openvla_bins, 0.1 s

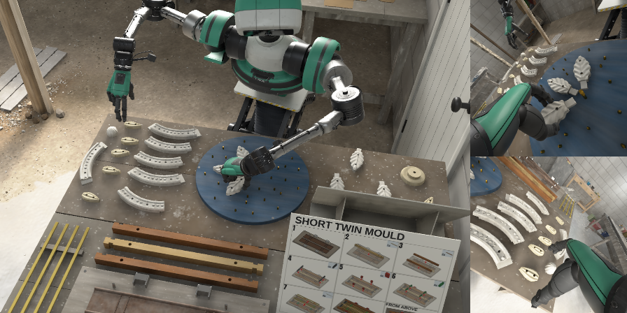R -389 -176 1813, -1 68 73, -17 72 -67, 96, tips 15 -12 123, 23 106 124, 6 106 125, -10 40 66, -21 39 60. L 7 84 1627, -1 68 74, 76 49 -44, 42, tips 15 -17 124, 24 -74 126, 7 -75 125, -10 -42 56, -22 -42 51. Base. Camera 1309, 1 -68 -73

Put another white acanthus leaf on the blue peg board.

128 128 128 128 128 128 255 128 128 128 128 128 128 128 128 128 128 128 128 128 128 128 127 128 129 128 128 128 74 128 128 128 128 128 128 128 128 128 128 128 128 128 128 128 128 128 128
